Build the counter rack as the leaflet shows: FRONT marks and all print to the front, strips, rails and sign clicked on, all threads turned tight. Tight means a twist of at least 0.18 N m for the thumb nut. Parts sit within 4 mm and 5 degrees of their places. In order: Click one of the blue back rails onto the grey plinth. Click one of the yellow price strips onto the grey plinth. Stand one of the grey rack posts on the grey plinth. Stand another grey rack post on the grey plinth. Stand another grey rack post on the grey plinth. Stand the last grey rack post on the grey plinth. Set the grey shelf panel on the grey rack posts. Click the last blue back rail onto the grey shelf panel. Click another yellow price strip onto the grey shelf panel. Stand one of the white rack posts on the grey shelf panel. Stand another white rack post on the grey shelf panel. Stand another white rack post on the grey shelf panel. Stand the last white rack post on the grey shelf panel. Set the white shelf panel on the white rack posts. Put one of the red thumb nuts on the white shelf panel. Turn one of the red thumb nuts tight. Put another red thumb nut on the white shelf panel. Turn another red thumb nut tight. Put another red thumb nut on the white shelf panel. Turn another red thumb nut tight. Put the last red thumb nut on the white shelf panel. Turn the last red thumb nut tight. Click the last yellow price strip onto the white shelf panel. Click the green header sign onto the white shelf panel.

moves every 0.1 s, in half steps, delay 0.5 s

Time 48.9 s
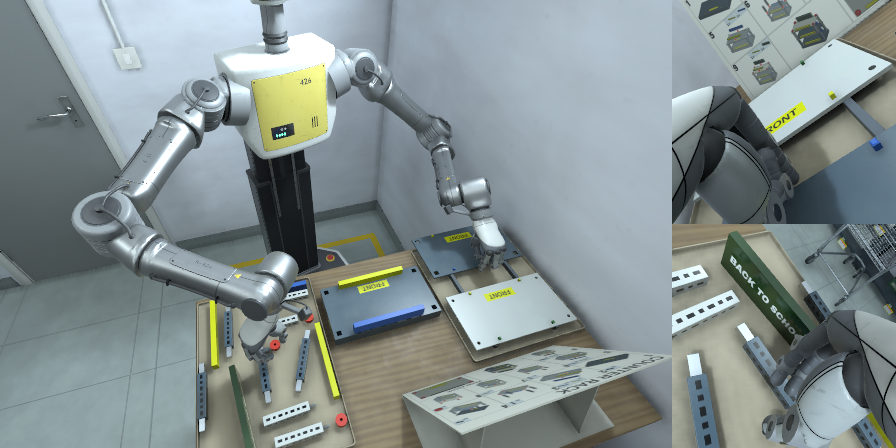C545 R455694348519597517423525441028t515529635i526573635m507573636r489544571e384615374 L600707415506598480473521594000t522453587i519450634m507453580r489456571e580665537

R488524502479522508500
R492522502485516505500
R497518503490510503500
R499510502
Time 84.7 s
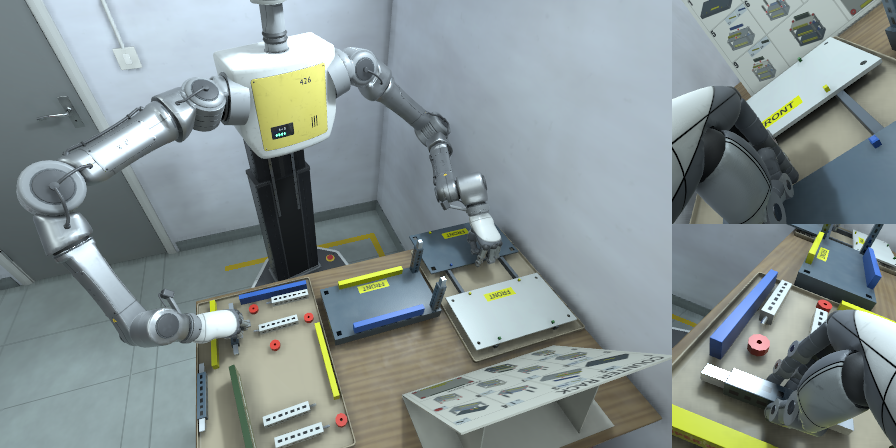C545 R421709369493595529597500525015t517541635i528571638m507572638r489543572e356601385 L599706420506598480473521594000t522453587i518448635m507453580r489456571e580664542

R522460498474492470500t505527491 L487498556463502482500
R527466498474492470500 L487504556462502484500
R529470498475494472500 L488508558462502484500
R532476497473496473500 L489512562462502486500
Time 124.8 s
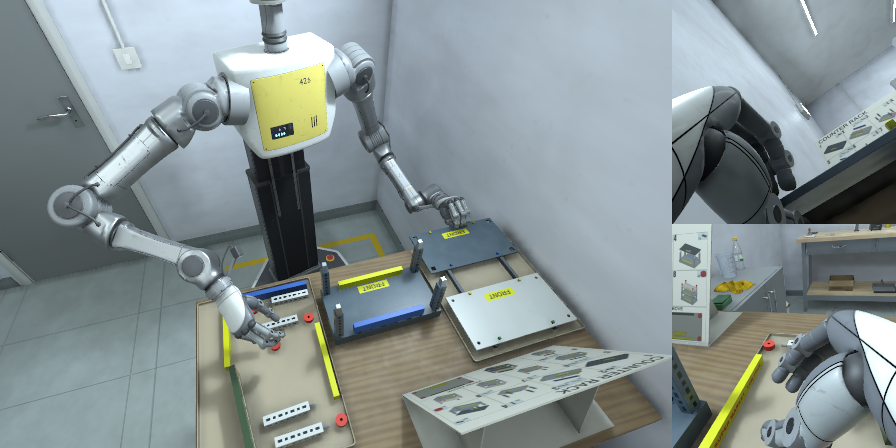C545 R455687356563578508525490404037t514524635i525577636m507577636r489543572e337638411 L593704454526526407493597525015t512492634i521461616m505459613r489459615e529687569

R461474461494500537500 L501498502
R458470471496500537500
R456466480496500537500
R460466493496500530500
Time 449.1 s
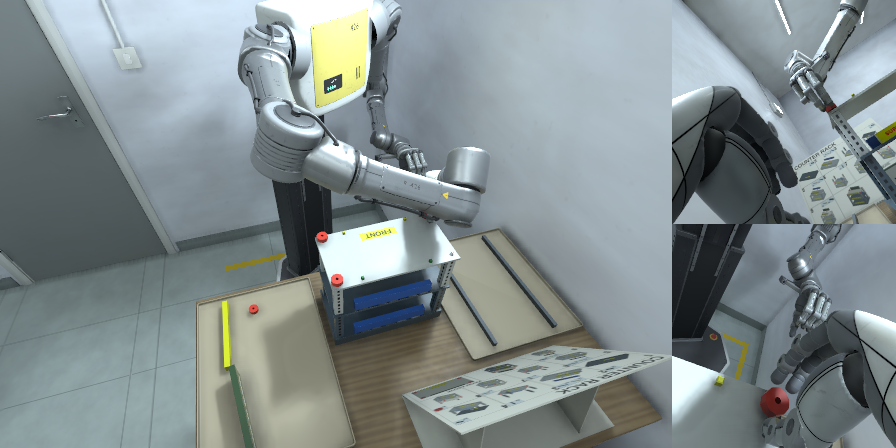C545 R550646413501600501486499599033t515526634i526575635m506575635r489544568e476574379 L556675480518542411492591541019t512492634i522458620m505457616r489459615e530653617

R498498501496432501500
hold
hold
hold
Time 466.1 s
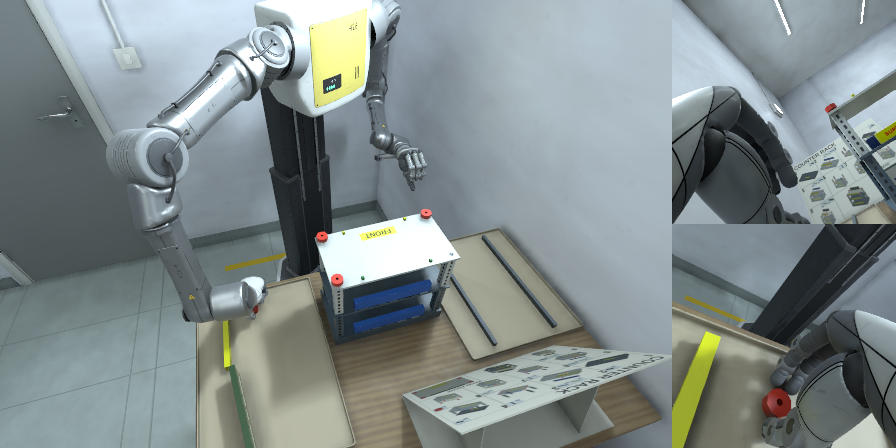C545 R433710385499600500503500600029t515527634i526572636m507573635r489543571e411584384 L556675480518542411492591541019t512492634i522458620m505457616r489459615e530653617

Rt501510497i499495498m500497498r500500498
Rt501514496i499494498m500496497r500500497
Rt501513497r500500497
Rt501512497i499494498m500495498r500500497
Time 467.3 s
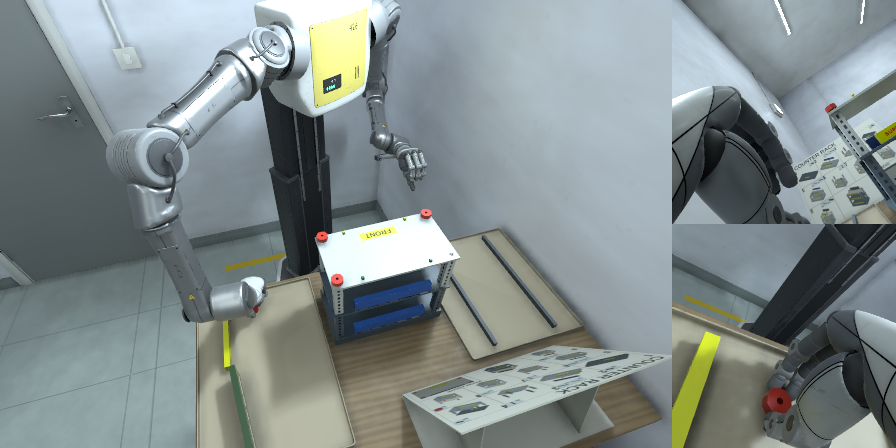C545 R433710385499600500503500600019t515531634i526566635m507566635r489543566e411584384 L556675479518542411492591541019t512492634i522458620m505457616r489459615e530653617

R502440501506502498500t501513497r500501499
R504422501508502500500t501514496i499492498r500502499
R510404499510504499500t501516495i498491497m499493497
R516392499514504498500t501517495
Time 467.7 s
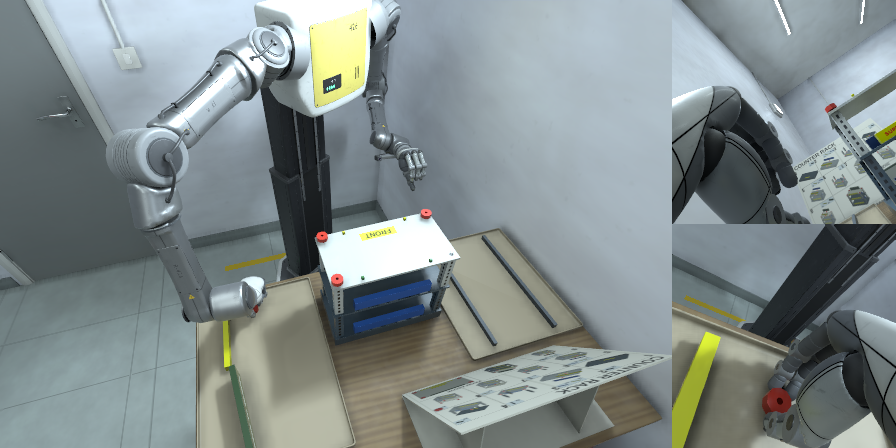C545 R433710385499600500503500600019t515531634i526566635m507566635r489544562e411583384 L556675479518542411492591541019t512492634i522458620m505457616r489459615e530653617

R522390498515502500500t501516495m499492497
R532392497515502500500t501516495
R544396495512502498500t501516495m500493497e496456507
R555402494512500498500t501516495
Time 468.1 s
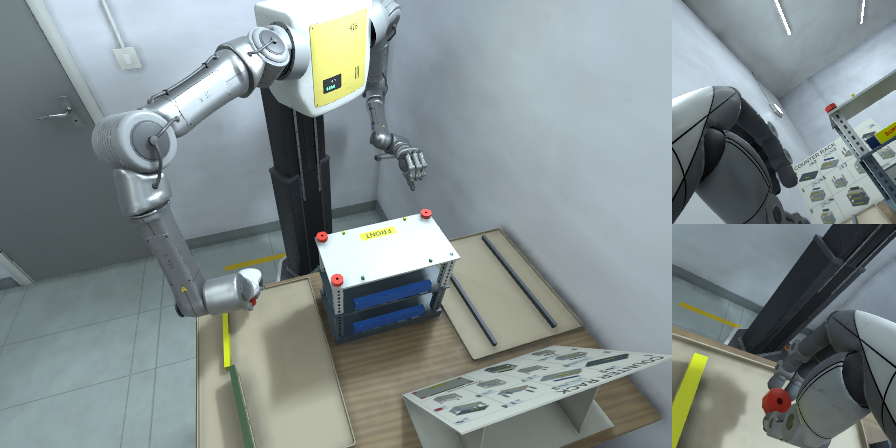C545 R434698385500600503504497600019t515531634i526566636m507566635r489546561e408575385 L556675479518542411492591541019t512492634i522458620m505457616r489459615e530653617

R565406493510498499500t501516495
R575416492510498499500t501516495
R584426494508498498500t501516495
R592436494506498498500t500516495
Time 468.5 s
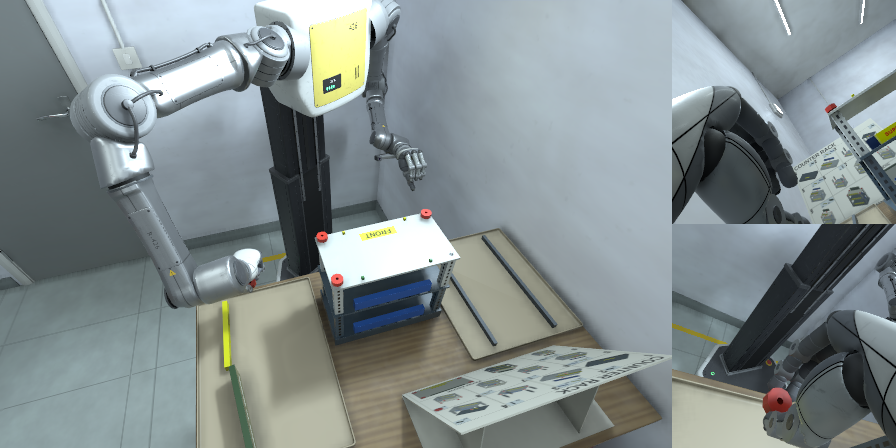C545 R438676384501599512506488599018t515532634i525566636m506566635r489547560e403563388 L556675480518542411492591541019t512492634i522458620m505457616r489459615e530653617

R598444494504496499500t500516495
R605454494504494499500t500516495i499491497
R607464495501494498500t500516495e572506470
R610470499499494498500t500516495e579502472
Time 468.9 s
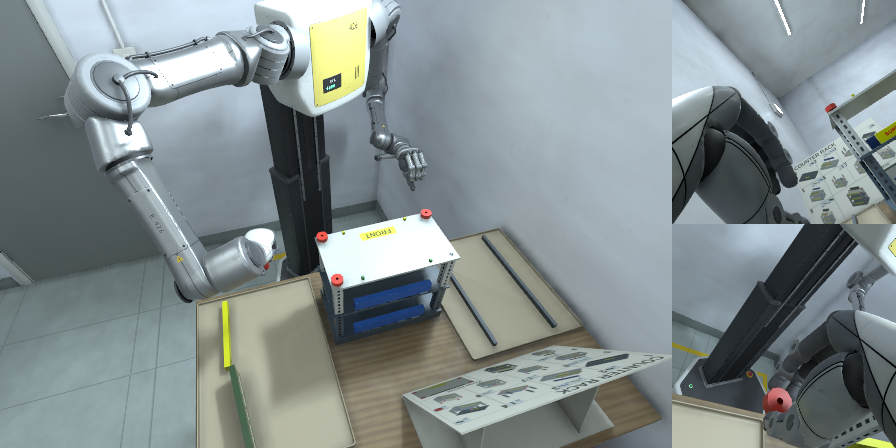C545 R451657383502598519505481598018t515532634i525566635m506566635r489547560e405557388 L556675479518542411492591541019t512492634i522458620m505457616r489459615e530653617

R610476499497492497500t500516495
R609480501495490497500t500516495
R609484503493490498500t500516495
R610488505493490498500t500516495
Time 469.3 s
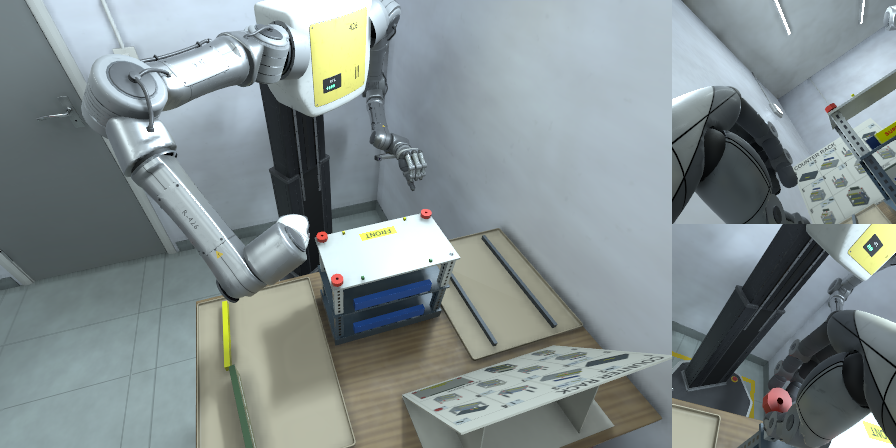C545 R471645381502597522502478597018t515532634i526566635m506566635r489547560e414558383 L556675479518542411492591541019t512492634i522458620m505457616r489459615e530653617

R612490506491490498500t500516495
R613494508489488499500t500516495
R612498511487488500500t500516495e609504503
R612500511487488498500t500516495
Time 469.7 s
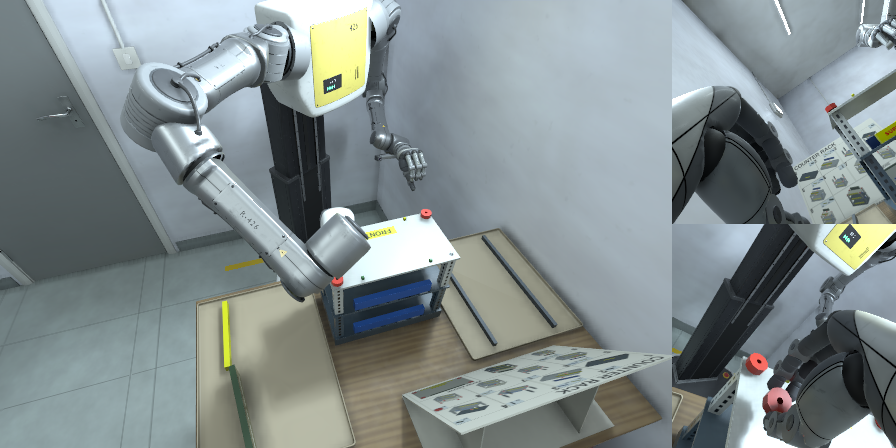C545 R495640380502598521496479598018t516532634i526566635m506566635r489547560e432559378 L556675479518542411492591541019t512492634i522458620m505457616r489459615e530653617

R610502513487486498500t500516495
R606504514487486500500t500516495
R602506513485488500500t500516495
R587508512487490500500t500516495
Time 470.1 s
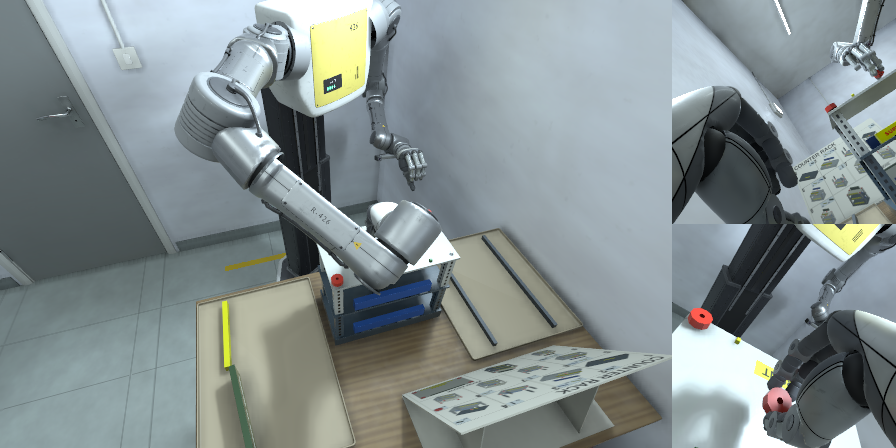C545 R518639380501599516488484598018t516532634i526566635m506566635r489547560e453561376 L556675479518542411492591541019t512492634i522458620m505457616r489459615e530653617

R565510510489492499500t499516495
R542510508493494498500t499516495
R525512505t499516495
R511510503t499516495m500494498
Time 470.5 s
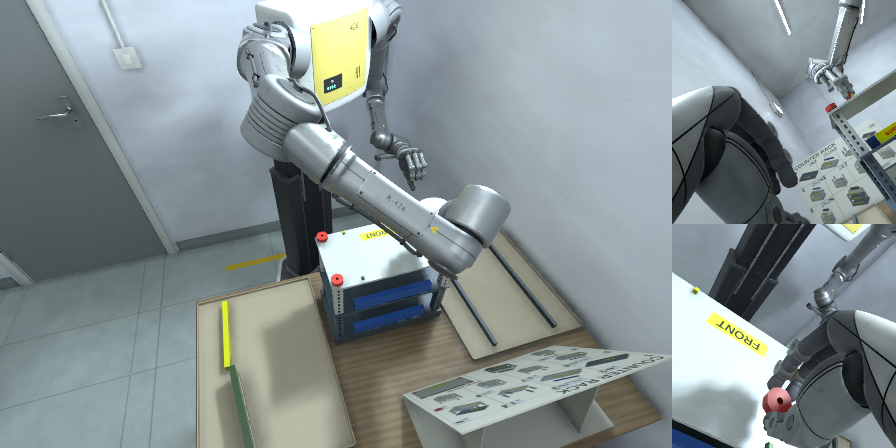C545 R542639381499600508478492597018t516532634i526566635m506566635r489547560e476563379 L556675480518542411492591541019t512492634i522458620m505457616r489459615e530653617

R502506501t499516495
Rt499516495
Rt499516495
Rt499516495m500493497
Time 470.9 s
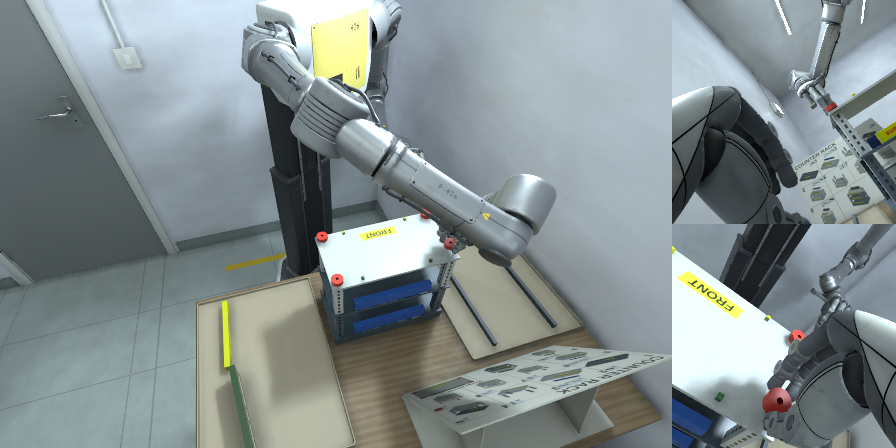C545 R557642383499600501472499596018t516532634i526566635m506566635r489547560e492567384 L556675480518542411492591541019t512492634i522458620m505457616r489459615e530653617

Rt499516495
R496498501t499516495
Rt499516495
R494498502t499516495
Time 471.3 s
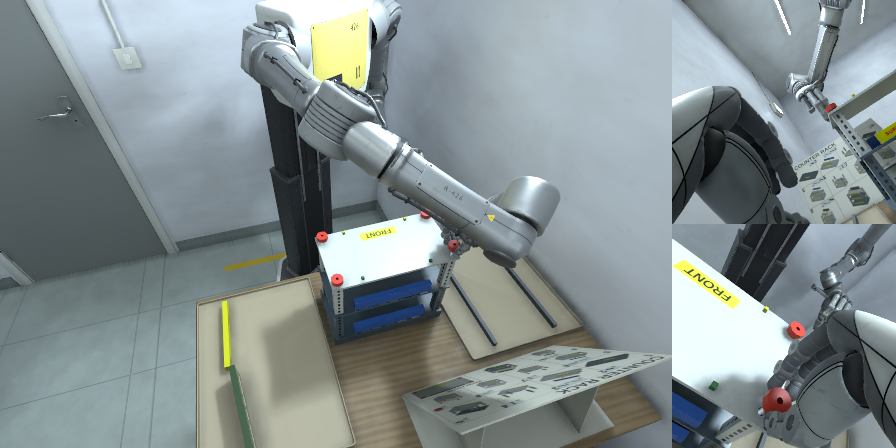C545 R559643383500600501472499596018t516532634i526566635m506566635r489547560e494568385 L556675480518542411492591541019t512492634i522458620m505457616r489459615e530653617

Rt499516495
Rt499516495
R499498502t499516495
Rt499516495
R499502498t499516495
R499504496t499516495
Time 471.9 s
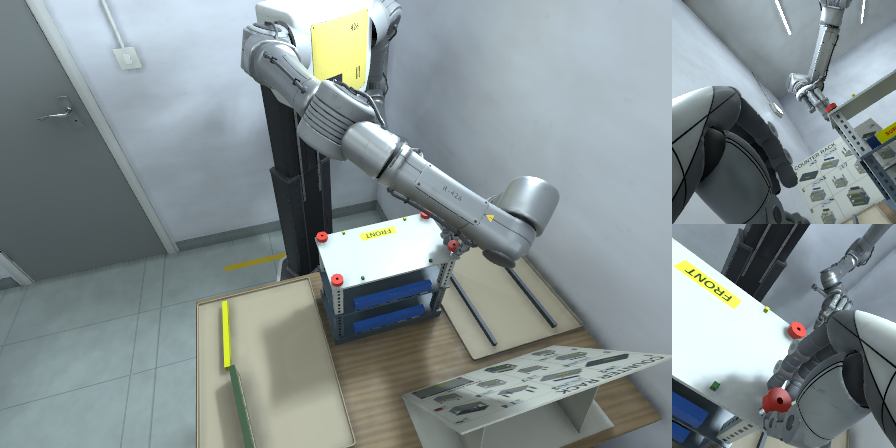C545 R558643383500600501472499596018t516532634i526566635m507566635r489547560e494568385 L556675480518542411492591541019t512492634i522458620m505457616r489459615e530653617

R497504497t499516495
R498504499t499516495
R498506501t499516495
R499508502t499516495
R497508503t499516495
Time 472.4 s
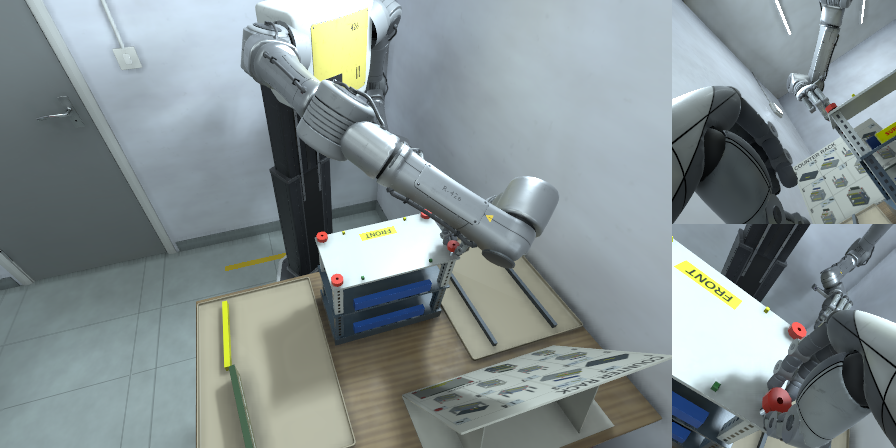C545 R558644383500600501472499596018t516532634i526566635m507566635r489547560e494569385 L556675480518542411492591541019t512492634i522458620m505457616r489459615e530653617

R497508503t499516495
Rt499516495
Rt499516495
R498498501t499516495m500494498
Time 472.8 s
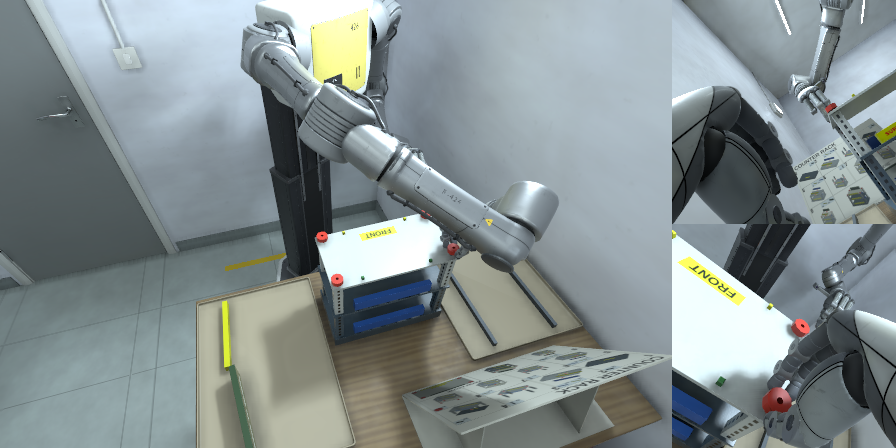C545 R558645382500600501472499596018t516532634i526566635m507566635r489547560e494570385 L556675480518542411492591541019t512492634i522458620m505457616r489459615e530653617

Rt499516495
Rt499516495
Rt499516495
Rt499516495
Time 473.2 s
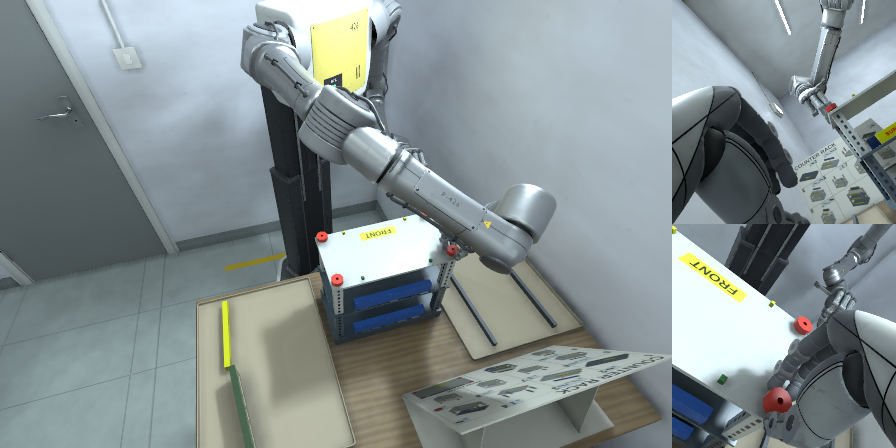C545 R558646382500600501472499596018t515532634i526565635m507565635r489547560e494571385 L556675480518542411492591541019t512492634i522458620m505457616r489459615e530653617

Rt499516495
R499500502498502501500t499517495i498490497m500493497
R499500502498512501500t499518495m500492497
R496500501498530499500t499519495
R496500501499558498500t499519494
R496500501499584498500t499519494
R496500499500596500500t499519494
R496500501502600499500t499519494
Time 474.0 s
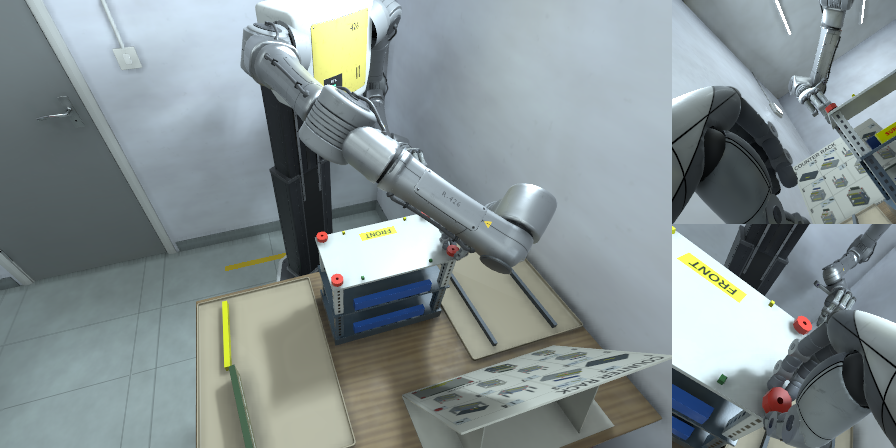C545 R558646382499600500473500596018t516532634i526566635m507566635r489547560e494571385 L556675480518542411492591541019t512492634i522458620m505457616r489459615e530653617

R496500501501600498500t499519494
R497500503499600498500t499519494e423464487
R497500503499600498500t499519494
R499500502499598498500t499519494
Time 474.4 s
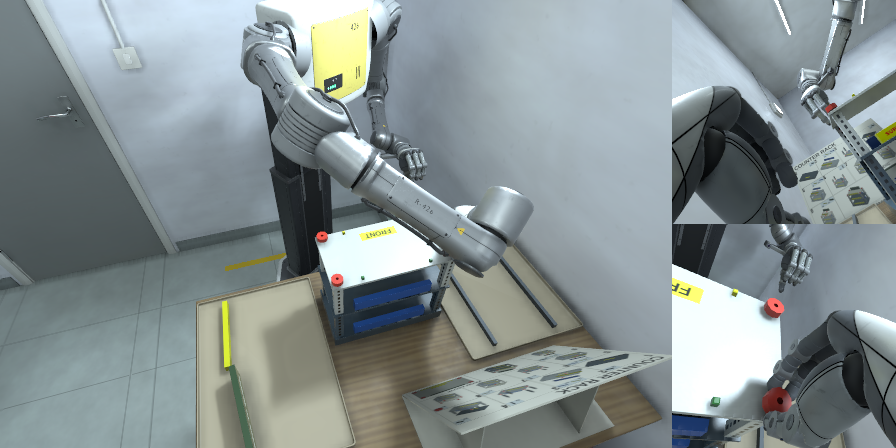C545 R558646382499600499519501598018t516532634i527566635m507566635r489547560e484569381 L556675480518542411492591541019t512492634i522458620m505457616r489459615e530653617

R499500504499598498500t499519494
R499500504499590498500t499519494
R499500502499556498500t499519494
Rt499519494
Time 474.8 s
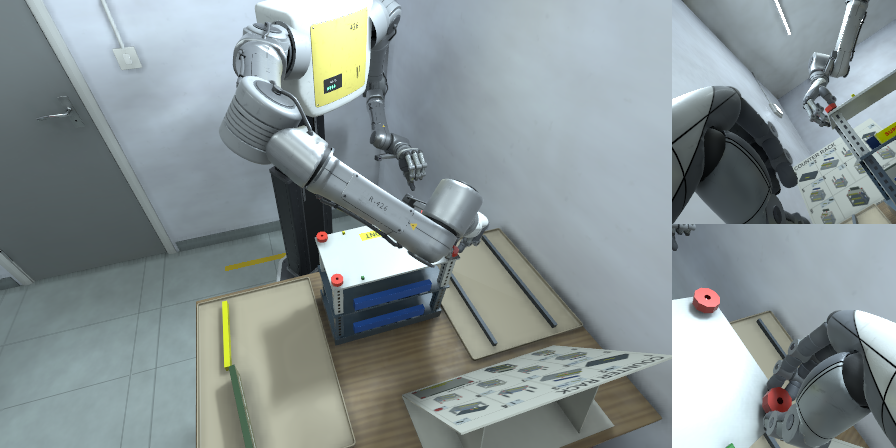C545 R558646382498600499579502561018t516532634i527566635m507566635r489547560e466563377 L556675480518542411492591541019t512492634i522458620m505457616r489459615e530653617

Rt499519494
R496500501500500500500t499519494
Rt499513496i498493498m499494498
R497498503500498500500t500504499i499498499m500498499
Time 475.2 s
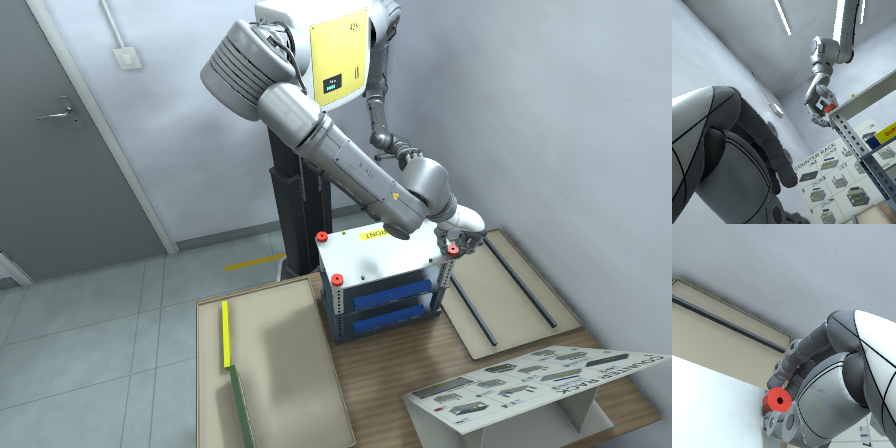C545 R558646382500600500600500501018t516532634i527566635m507566635r489547560e464546379 L556675480518542411492591541019t512492634i522458620m505457616r489459615e530653617

R497498503500492500500t500499500i500501500m500501500
R498498501500476500500
R498498501500456500500t500499500m500501500
R498496501500428500500i500501500e477586480
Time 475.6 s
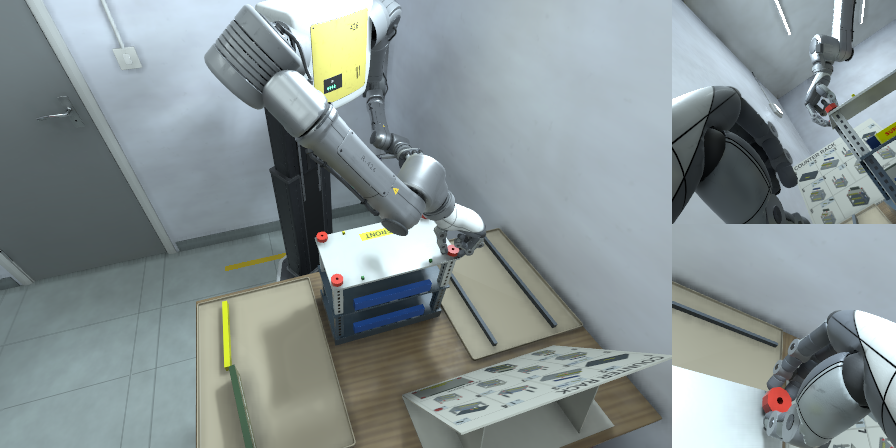C545 R558646382500600500600500497018t516532634i527566636m507566635r489547560e466542381 L556675479518542411492591541019t512492634i522458620m505457616r489459615e530653617

R498496499500406500500t500497500i500503500m500503500
R501496502500396500500t499494500i500509500m500509500r500498504
R501496504500396500500t499495500i499508499r500499505
R504494505500394500500t500498500m500504500r500499506
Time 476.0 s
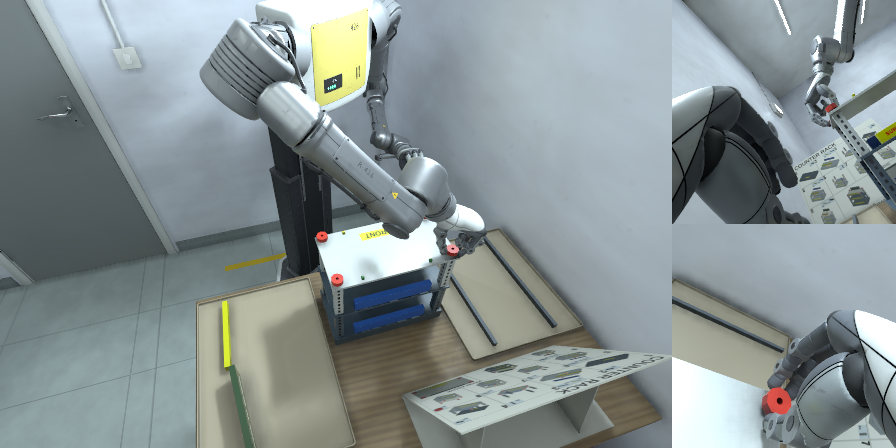C545 R558646382500600500600500509021t515530634i527567636m507567635r489547560e463546379 L556675480518542411492591541019t512492634i522458620m505457616r489459615e530653617

R502496506500394500500t500501500i499500500r500499506
R502498506499394502500r500499505
R501498504499394502500r500498504
R501498504499396502500
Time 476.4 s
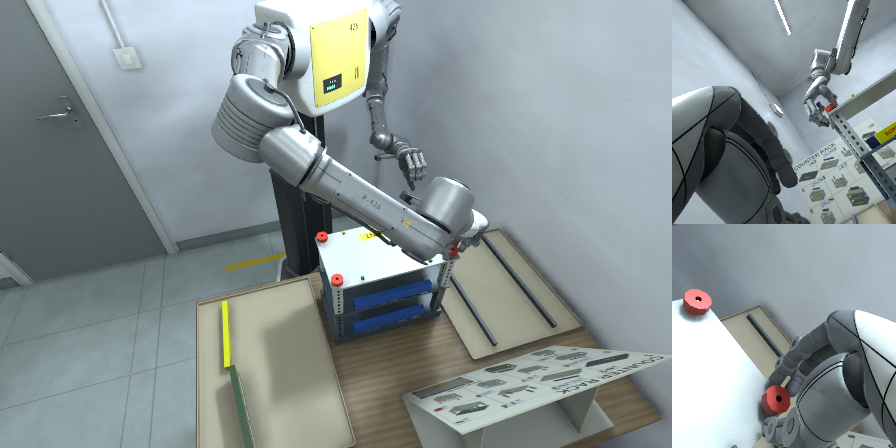C545 R558646381500600499572501569032t514526634i527574636m507574636r489546562e463562376 L556675479518542411492591541019t512492634i522458620m505457616r489459615e530653617

R499498504497396503500
R499496504496394501500
R499496504496394501500e577476550
R499496504496394501500
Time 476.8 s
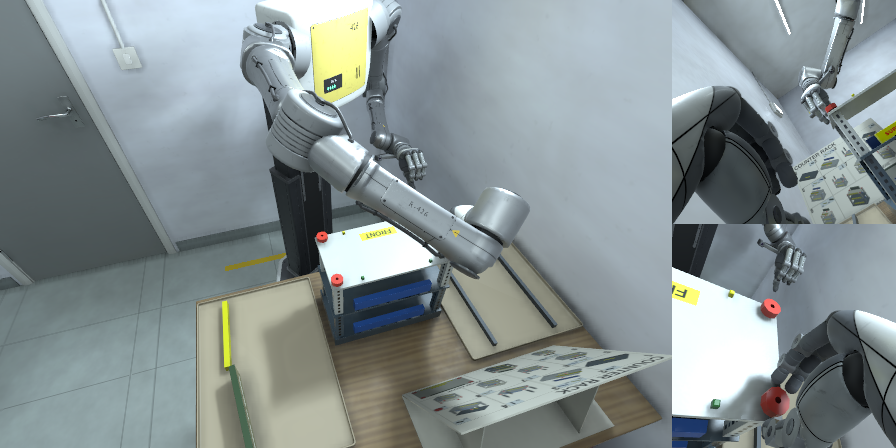C545 R558646382501600500504500600034t514526634i525575635m507575636r489544569e481570380 L556675480518542411492591541019t512492634i522458620m505457616r489459615e530653617

R499496502494394502500
R498496501496394501500
R498498501496394501500
R498500499496394501500
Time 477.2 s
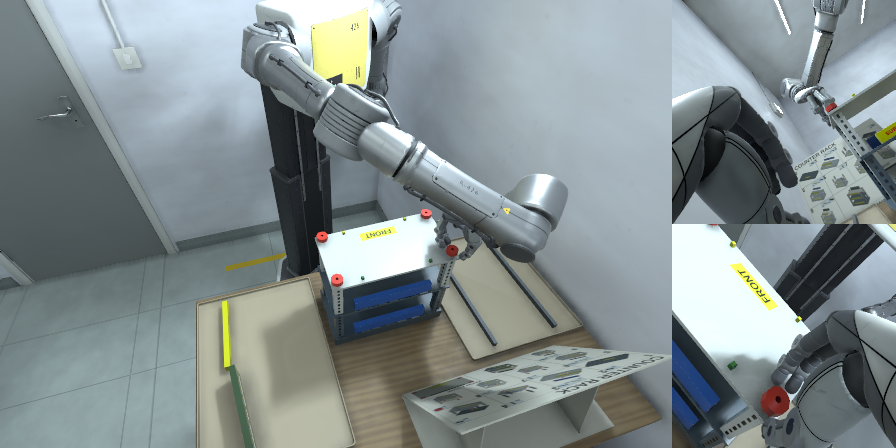C545 R559646382502600501434500575034t514526634i525575636m507575636r489543571e500571388 L556675480518542411492591541019t512492634i522458620m505457616r489459615e530653617

R496500499496392499500
R496498499498394499500
R496498501498394501500
R498498501498396501500
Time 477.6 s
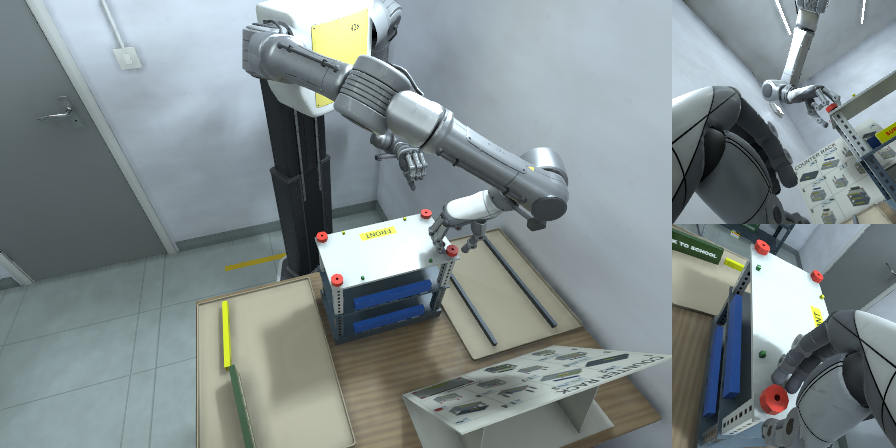C545 R559646383501600501400501509033t514526634i525575636m507575636r489543571e508563394 L556675480518542411492591541019t512492634i522458620m505457616r489459615e530653617

R498500499499396498500e464450490
R496500499499396498500
R496500501500404500500
R494498502500442500500
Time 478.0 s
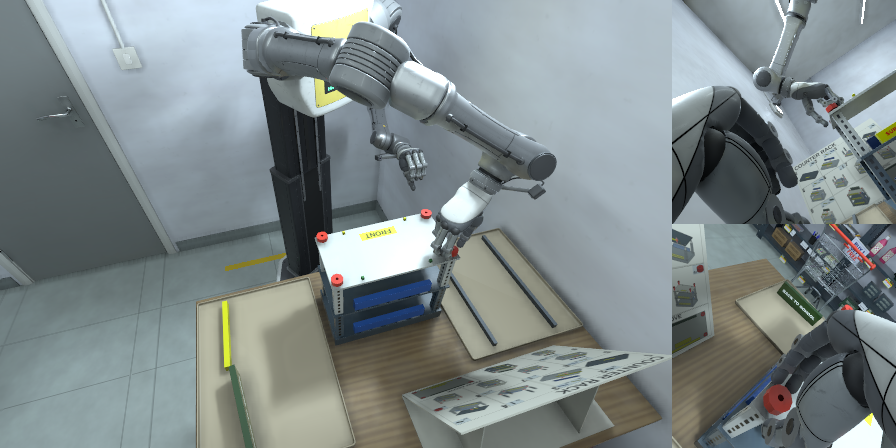C545 R558646382500600501422501437033t514526634i525575636m507575636r489543571e507551395 L556675480518542411492591541019t512492634i522458620m505457616r489459615e530653617

hold
hold
R501500502
hold
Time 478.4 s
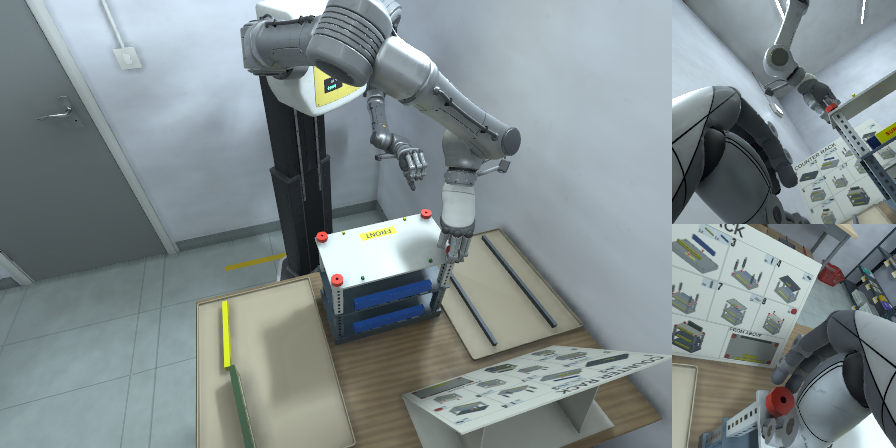C545 R558647382500600500488500401033t514526634i525575636m507575636r489543571e499541393 L556675480518542411492591541019t512492634i522458620m505457616r489459615e530653617

R499498502i500499500m500499500
Rt501503500i500496500m500496500
R496498501t501505500i500495500m500494500
Ri500495500m500494500
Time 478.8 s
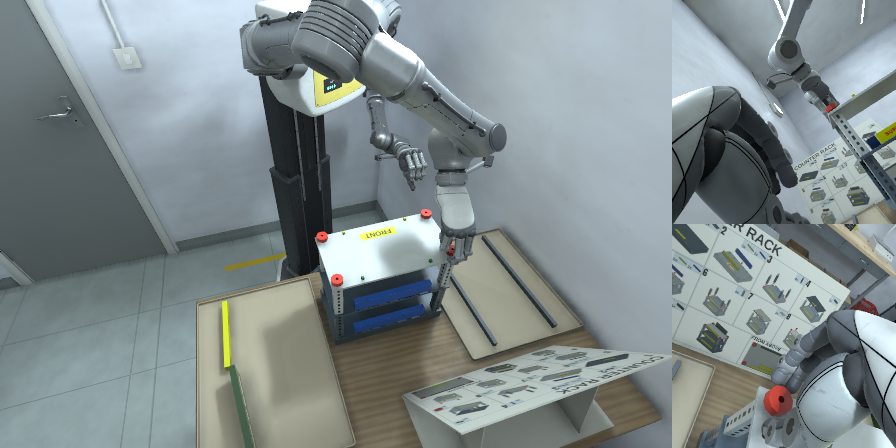C545 R558647382500600500504500400033t514526634i525575636m507575636r489543571e494538391 L556675480518542411492591541019t512492634i522458620m505457616r489459615e530653617

R497498503t501504500i500495500m500495500
R497498503500508500500t501504501
R497498503500520500500t500499500i500499499m500498499
R499500502500546500500t501511497i499494498m499493497r500500499
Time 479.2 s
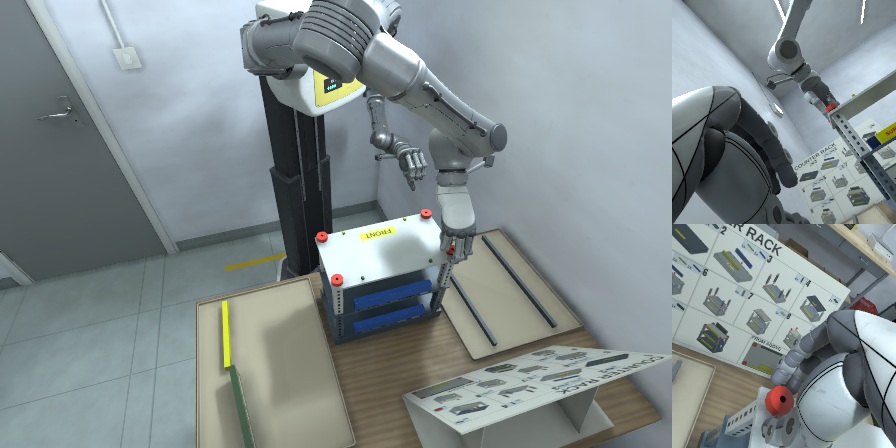C545 R558647382500600501504501400030t515527634i525573636m507573636r489543571e495538391 L556675480518542411492591541019t512492634i522458620m505457616r489459615e530653617

R499500502500580500500t502521492i498489496m499489495r500500497
R501498502500600500500t502521493
R501498502500606500500t502521492i498488496r500500497
R499498502500608500500t501521493r500500497
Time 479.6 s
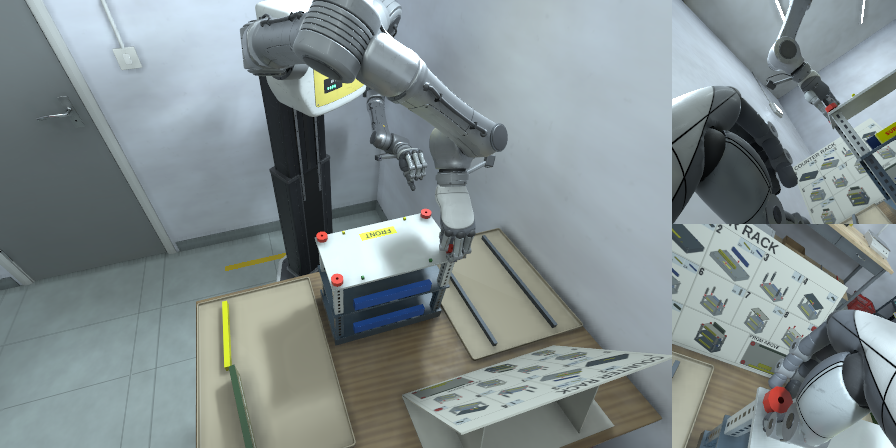C545 R558646382500600501500501400021t515531635i526569636m507568636r489543571e495538391 L556675480518542411492591541019t512492634i522458620m505457616r489459615e530653617

R498498501500608500500t501521493r500500497
R498498501500606500500t501520493r500500497e529560508
R498498501500606500500t501519493r500501497
R498498501500606500500t501518494i498489497m500493497r500501497
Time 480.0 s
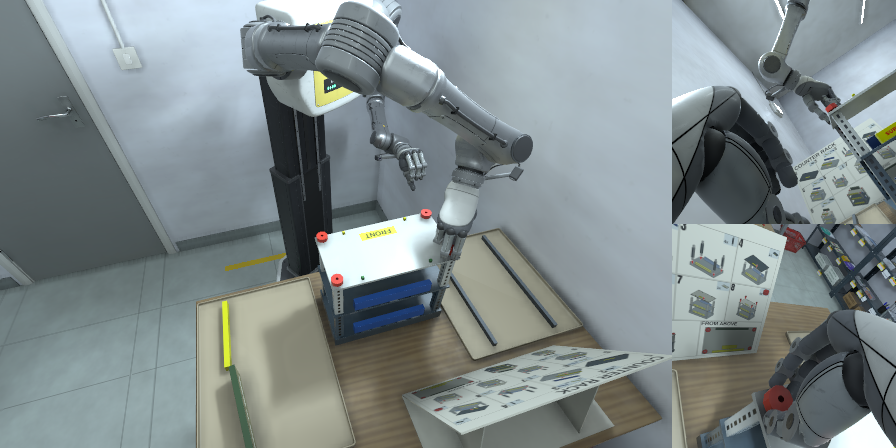C545 R558647383501600500445501417018t516533634i526568635m506566635r489543568e502544394 L556675480518542411492591541019t512492634i522458620m505457616r489459615e530653617

R498498501502606499500t500517494
R496498499502606499500t500516495i498490497r500501498
R496498499499606498500t500516495
R496498499499606498500t500515495m500494498r500501499
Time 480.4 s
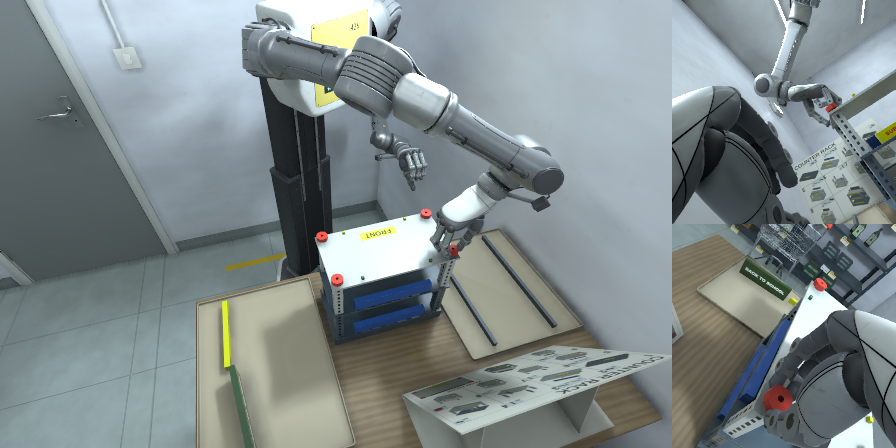C545 R558647383500600499402500480017t516534634i526568635m506566635r489543564e509556396 L556675480518542411492591541019t512492634i522458620m505457616r489459615e530653617

R496498499499606498500t500515495i499491497r500502499
R496498499499606498500t500515495e427504457
R496498501499606498500t500516495i499490497
R496498501501606498500t500518494m500493497
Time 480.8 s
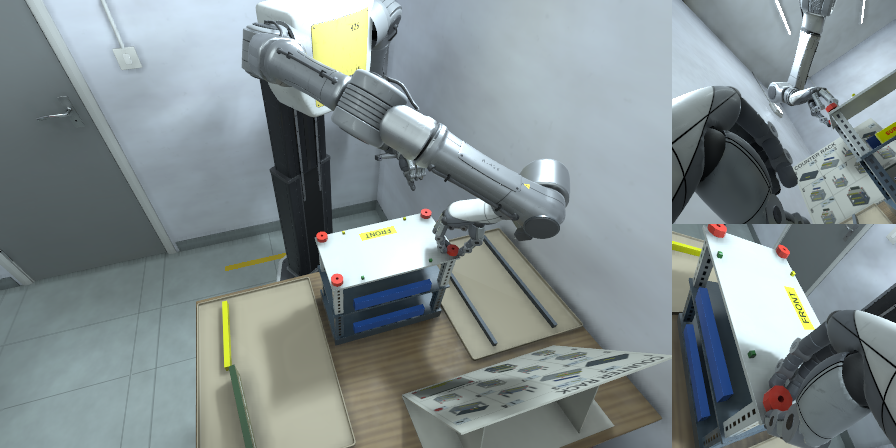C545 R559647382500600500416500555018t516533634i525568635m507566635r489545561e507568393 L556675480518542411492591541019t512492634i522458620m505457616r489459615e530653617

R496498501501606498500t500519494
R496498501499608498500t500520494i498488497m499491497
R495498504499608498500t500520494
R495498504499606496500t500519494m499492497e412458486
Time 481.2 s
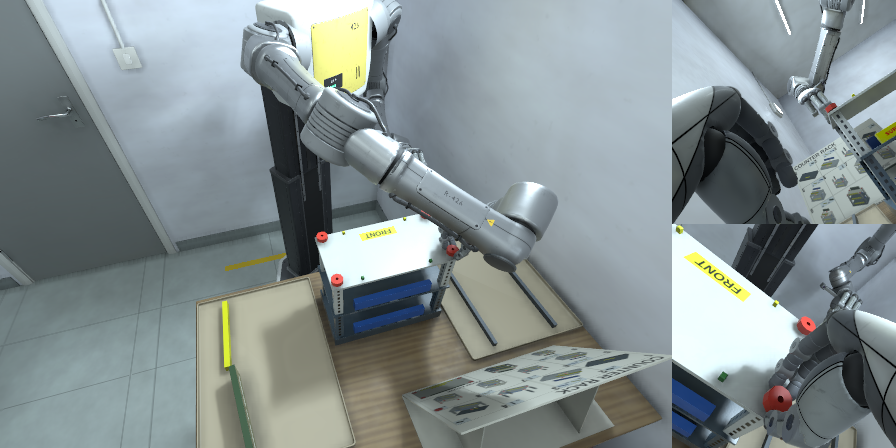C545 R558647382499600499478501598018t516533633i526568635m507566635r489547560e495571386 L556675480518542411492591541019t512492634i522458620m505457616r489459615e530653617

R497498503499606496500t500517495i498490497m500493498
R497498505498606499500t499514496i498492497m500495498
R498500507498602499500t499511497i499493498m500496499
R498498507498578499500t499508498i499495498m500498499
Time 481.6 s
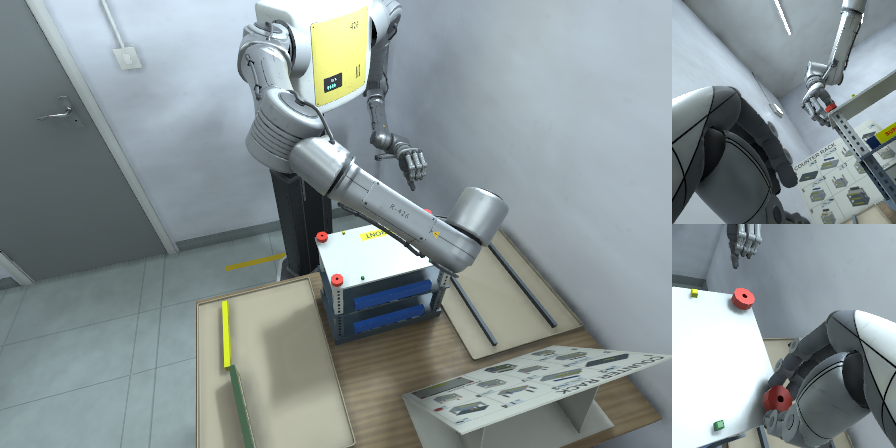C545 R558647382498600500553501585017t516533634i526568636m507566635r489547560e474568378 L556675480518542411492591541019t512492634i522458620m505457616r489459615e530653617

R497498505498538499500t499508498
R497498505498510499500t499508498
Rt499508498i499495499m500498499
Rt499508498
